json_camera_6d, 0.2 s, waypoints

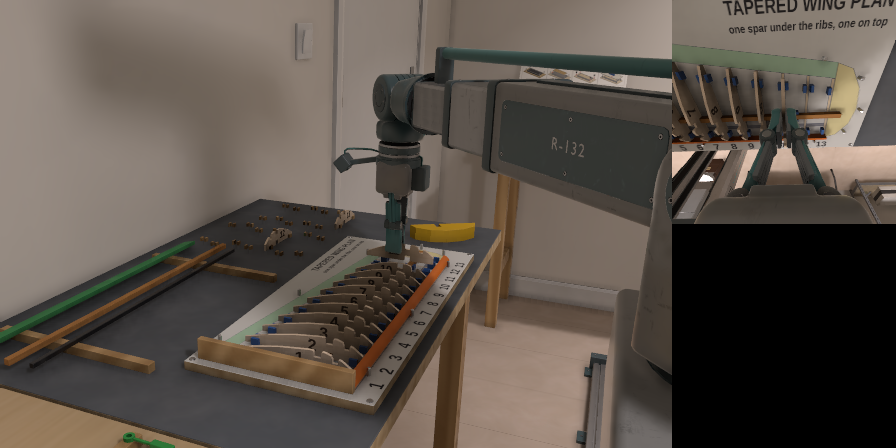R 94 29 1071, -2 96 29, 38 -26 89, 3. Camera 397, 2 -96 -29
{"arm": {"position": [0.094, 0.029, 1.071], "rotation": [-0.923, -0.126, 0.363, 0.384, -0.262, 0.886], "gripper": 0.003}}

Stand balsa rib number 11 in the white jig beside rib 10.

{"arm": {"position": [0.093, 0.035, 1.073], "rotation": [-0.923, -0.129, 0.362, 0.384, -0.254, 0.888], "gripper": 0.000}}
